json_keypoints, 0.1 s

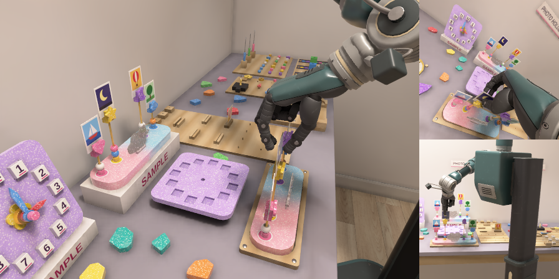R 464 27 1012, 9 -4 -100, 80 -60 9, 13, tips 15 33 125, 24 61 125, 6 60 125, -10 40 63, -22 40 57. Base. Camera 669 381 1255, -20 -83 -52, -97 23 1
{"arm": {"points": [453.7, 31.7, 1131.3, 451.2, 36.7, 1010.3, 477.2, 17.3, 1013.4], "thumb": [14.8, 32.9, 124.6], "index": [23.5, 60.7, 125.0], "middle": [6.2, 60.3, 125.0], "ring": [-10.1, 40.3, 63.0], "little": [-22.0, 40.3, 56.5]}, "base": [0.0, 0.0, 0.000]}

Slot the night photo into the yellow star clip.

{"arm": {"points": [453.7, 31.7, 1131.4, 451.1, 36.8, 1010.4, 477.3, 17.2, 1013.5], "thumb": [14.8, 32.7, 124.7], "index": [23.5, 60.8, 124.9], "middle": [6.2, 60.1, 125.0], "ring": [-10.0, 40.8, 65.8], "little": [-21.6, 39.9, 58.2]}}
